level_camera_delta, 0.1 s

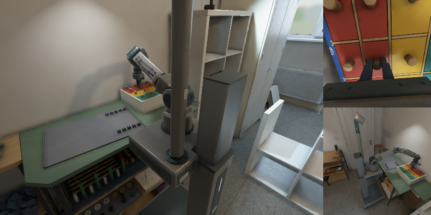R -197 493 1291, 1 100 0, 65 -1 -76, 19. Base. Camera 617, -1 48 88, 100 2 0

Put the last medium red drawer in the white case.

R500505500500500500481
